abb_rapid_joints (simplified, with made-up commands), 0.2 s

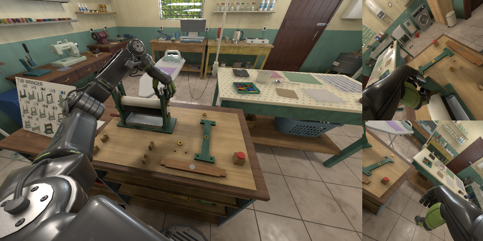R joints 139 81 -91 118 104 -93 26, 351 -328 343, 0 0 -100, 97 26 0, 34, tips 15 22 125, 21 72 125, 4 71 125, -12 72 121, -27 74 109. L joints 81 52 -51 66 105 -98 -56, 527 336 217, 0 0 -100, -26 97 0, 31, tips 15 -24 124, 21 -69 125, 4 -70 125, -13 -70 121, -27 -72 109. Torso joints 430. Base. Head 26 42. Camera 98 36 526, 67 32 -67, 44 -90 0
T_ROB_R: MoveAbsJ [138.7,81.3,-91.4,118.2,104.1,-93.4,26.0], v10, fine, tool0;
T_ROB_R: g_MoveTo 34.1;
T_ROB_R: Set_thumb [15.0,22.2,124.6];
T_ROB_R: Set_index [21.3,71.6,125.3];
T_ROB_R: Set_middle [4.0,71.1,124.9];
T_ROB_R: Set_ring [-12.2,72.0,121.4];
T_ROB_R: Set_little [-27.4,74.2,108.7];
T_ROB_L: MoveAbsJ [81.3,52.1,-51.4,66.5,105.0,-98.1,-56.3], v10, fine, tool0;
T_ROB_L: g_MoveTo 30.7;
T_ROB_L: Set_thumb [15.1,-23.7,124.3];
T_ROB_L: Set_index [21.3,-69.1,125.4];
T_ROB_L: Set_middle [4.2,-69.8,125.0];
T_ROB_L: Set_ring [-12.7,-70.4,121.4];
T_ROB_L: Set_little [-27.5,-72.0,109.3];
Set_torso [429.7];
Set_base [0.0,0.0,0.0];
Set_head [25.8,42.0];

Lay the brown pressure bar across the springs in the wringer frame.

T_ROB_R: g_MoveTo 33.8;
T_ROB_R: Set_thumb [15.1,22.2,124.6];
T_ROB_R: Set_middle [4.1,71.2,124.9];
T_ROB_R: Set_little [-27.5,74.3,108.7];
T_ROB_L: MoveAbsJ [85.6,50.3,-50.9,63.7,104.4,-101.7,-55.0], v200, fine, tool0;
T_ROB_L: g_MoveTo 33.4;
T_ROB_L: Set_thumb [15.1,-22.7,124.3];
T_ROB_L: Set_index [21.3,-71.0,125.4];
T_ROB_L: Set_middle [4.2,-71.8,125.0];
T_ROB_L: Set_ring [-12.7,-72.3,121.4];
T_ROB_L: Set_little [-27.5,-74.0,109.3];
Set_base [0.0,0.1,0.0];
